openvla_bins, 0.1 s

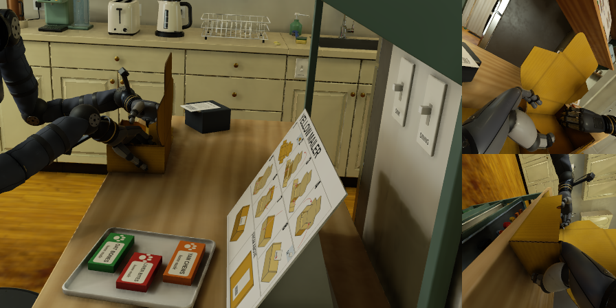R -228 28 1416, 63 72 28, 4 -39 92, 5, tips 16 38 124, 20 58 123, 4 59 124, -12 60 121, -28 62 109. L -254 -96 1595, -4 56 -83, -100 3 6, 62, tips 20 -9 124, 24 -85 125, 7 -86 125, -10 -41 66, -21 -40 59. Base. Camera 1425, 5 -93 -35

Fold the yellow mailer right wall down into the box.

128 128 128 128 128 128 0 128 128 128 128 128 128 128 128 128 128 128 128 128 128 128 128 128 128 128 128 128 166 126 128 128 128 128 128 127 129 128 128 128 128 128 128 128 128 128 128
